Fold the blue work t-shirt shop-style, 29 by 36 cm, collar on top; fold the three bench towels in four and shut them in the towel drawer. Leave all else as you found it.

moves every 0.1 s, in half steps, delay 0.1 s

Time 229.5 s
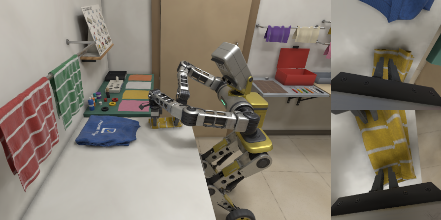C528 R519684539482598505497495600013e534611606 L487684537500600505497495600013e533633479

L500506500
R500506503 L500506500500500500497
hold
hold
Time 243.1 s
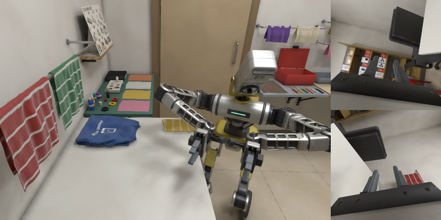C528 R525635400456500410500400500041e499611497 L570634378456500410500600500043e665622417

B531500500
B514500500
B502500496
R503496502 B500500487
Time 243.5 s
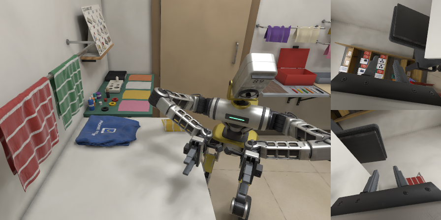C528 R520635390456500410500400500041e494611484 L565634368456500410500600500043e659622404

B502500477
R497502500 L497502498 B505500467
L497500500 B507500457
R497500500 B509499449
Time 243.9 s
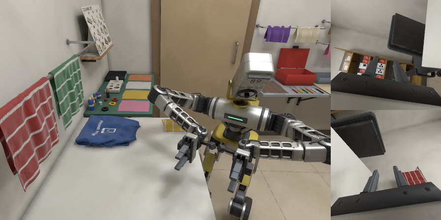C528 R510634396449500414500400500041e492611491 L553634371449500414500600499043e652622401

B511499442
R499500502 L499500502 B512499435
R499500502 B512500430
L499500502 B512500426
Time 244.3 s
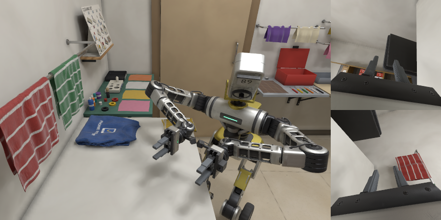C528 R488635412434500425500400500041e488611508 L526634379434500425500600500043e629622391

B513499422
B513499420
L499500502 B513499420
B513499420
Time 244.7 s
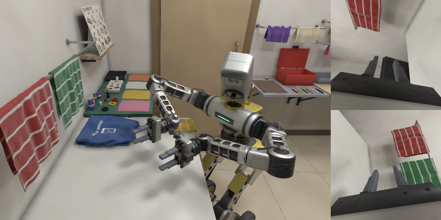C528 R463635442416500445500400500041e488611537 L490634400417500445500600500043e589622384

B513499422
B513499426
B512499431
B511499436
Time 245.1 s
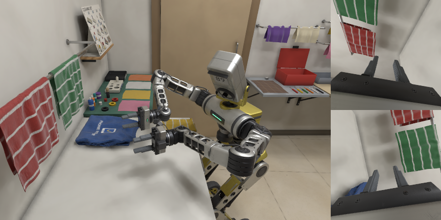C528 R449634468407500463500400500041e492611554 L467634422407500463500600500043e565622385

B509499442
L501500498 B508500450
R501500498 B507500459
B505500468
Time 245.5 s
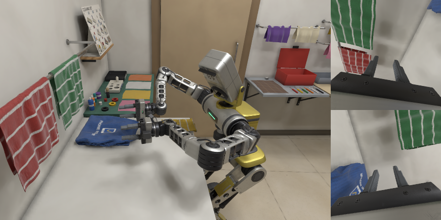C528 R442634492402500479500400500041e499611570 L453634443402500479500600500043e541622391

B503500478
L501500498 B502500488
R500500497 L501500496
R500500497
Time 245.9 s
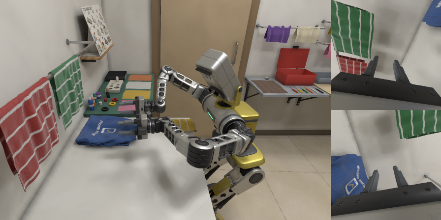C528 R441635500401500485500400500041e503611576 L448634450401500484500600500043e532622394

hold
hold
hold
R492500490499498504500 L491500491499500504500
R482498480498498510500 L479498481499502509500
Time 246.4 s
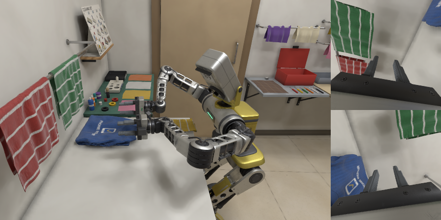C528 R440634499401500484500400500041e502611575 L448634450401499485499600500043e532622394

R470498469497496515500 L466498469498504516500
R465492463496494519500 L460492462498504520500
R463490459497494522500 L456492462497504522500
R463488459496494524500e483518459 L456488462497504522500e503518495
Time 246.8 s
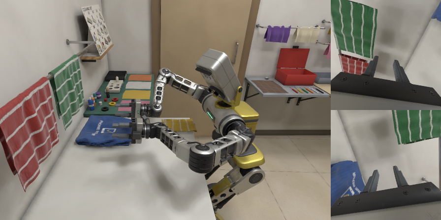C528 R435634493402489482511401502041e499614570 L442633444402489487489599499043e534626391

R463486462494494523500e487518459 L457488465498504523500e497516498
R464484465494494523500e488520462 L457484465498504523500
R465484466495494521500e488522462 L457486467497506522500
R464482467494494523500e490520459 L456482469498506523500
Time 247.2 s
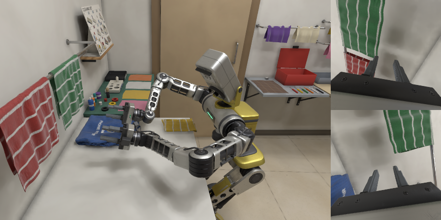C528 R427630485406472479527404507041e496619561 L432631436405472490472596497043e533630391

R465478470494494523500e491522457 L457478470498506523500
R465474470494496523500 L456474469498506523500
R466468471494496523500 L456470472498506523500
R467468474495496521500 L458472473499504522500
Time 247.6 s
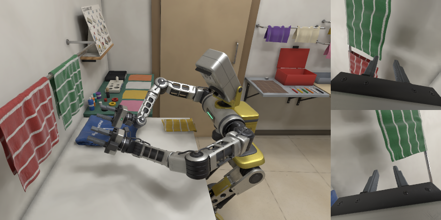C528 R419626478414455477543411512041e494623551 L422626429411455495455589497043e530634394

R472472480496496517500 L468476480499504519500
R483480486496498512500 L478482487498502513500
R492490494 L487490494500502507500
R497498498500500503500
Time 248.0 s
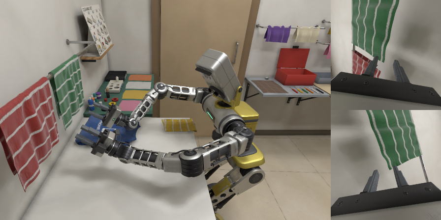C528 R413620473421444477554417516041e494627543 L415621425418443498443582498043e526637399

hold
hold
hold
hold
R494494498 L491494499
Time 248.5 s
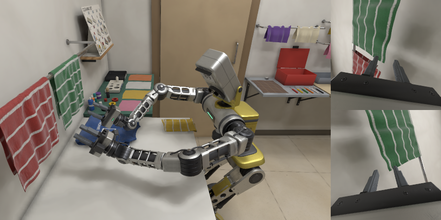C528 R412619473422443476555418516041e494628542 L414620424418442498442582499043e525637400

R486488495 L484486498
R480482491 L477482498
R476478488498500499500 L472478498
R478478489 L474478499
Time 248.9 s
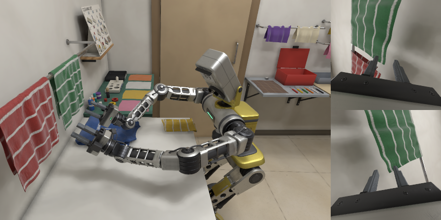C528 R409616472422443477555418516041e494628539 L410617424418442498442582499043e523636404

R482480490 L481478499
R487482494 L486482500501498498500
R491482496500498500496 L488484499501498498494
R496482499 L493484500
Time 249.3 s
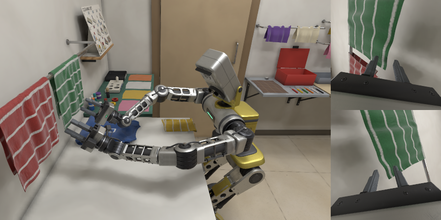C528 R406613470421443477555418517041e495628536 L407613424418443497443582499043e521635407

R500486497500500500488 L498486499498500499487
R504488501 L504488501
R508488503500500500488e501484508 L507488500500500500487
R509488504e501482508 L509488501
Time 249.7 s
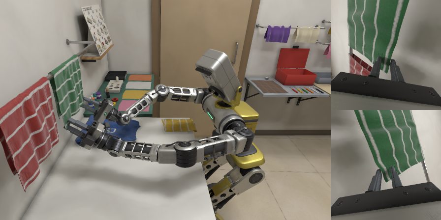C528 R406609470421443477555418517013e495626536 L406610424418443497443582498013e521634407

R508490503500500500494 L510488500500500500495e507484490
R506492502 L508490499
R503492502500500500495 L504492501500500500495
R502494501 L503496500
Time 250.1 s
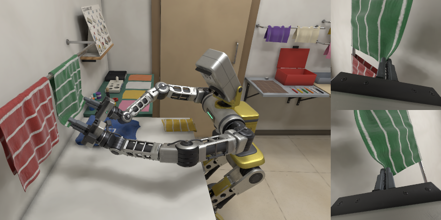C528 R407607470421443476555418517003e495624538 L408608424418443497443582498004e522631405

R502496501
hold
hold
L500500500
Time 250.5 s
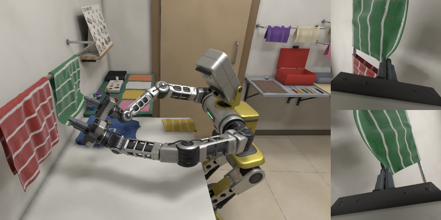C528 R408606470421443476555418517002e495623538 L408607424418443497443582498002e523631405

hold
hold
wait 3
R510498500 L510498500
R522496501501502498500 L522494501
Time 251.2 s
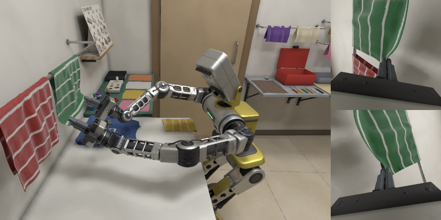C528 R408606470421443476555418517002e495623538 L409607424418443497443582498002e523631405

R534490504501504498500 L533488501498498499500
R540488506501506498500 L541484504500498497500
R543484506501506496500 L547482503500498497500
R545484505501504496500e507470522 L547482503500498497500
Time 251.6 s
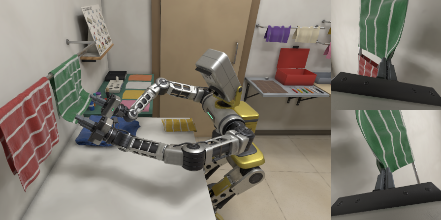C528 R415604471420444479554417514002e496620543 L416604424417444496444583497002e527629398

R545482505501504498500e509468519 L547480503500498497500
R544482507502506497500 L547478506501498496500
R546480508503506492500 L547476506500498493500
R547476509502504490500 L547476506501498488500e534468475
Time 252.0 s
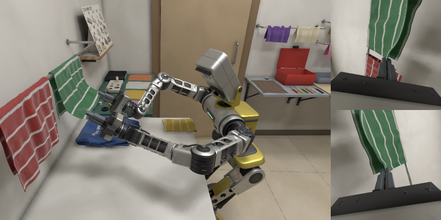C528 R425600473417447481551415512002e497613547 L427600425415447495447585497002e534625391

R547474509503504485500 L548472505502498484500e538460478
R547472509504502481500 L549472507501498481500e541458480
R547468509502502480500 L547470509502498480500
R549466510505504479500 L549468510502498480500
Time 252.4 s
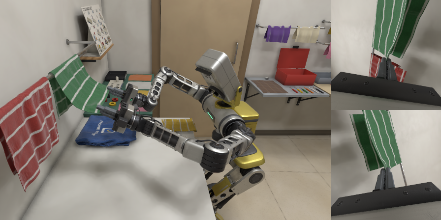C528 R437594475410460482539408508002e502604554 L439594427409460493460592497002e544616385

R549466510505504479500e527456517 L549466510502498480500
R551466511504504481500e528456515 L549466510502498480500
R550466513502504480500 L548468512501498478500
R547468513503504478500 L548470512502498477500
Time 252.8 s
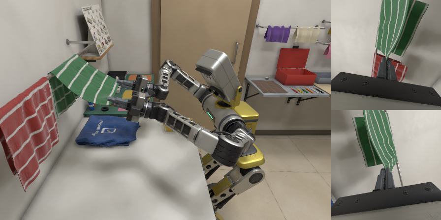C528 R447587477405473483527404505002e506597557 L448587429404472491472596497002e551609383

R547468513504502476500 L548468512503498478500
R550468516504502476500 L550468513503498478500
R552468517503502478500 L550470516503498475500
R549468517503502478500e532468510 L550470516503498475500e536458515
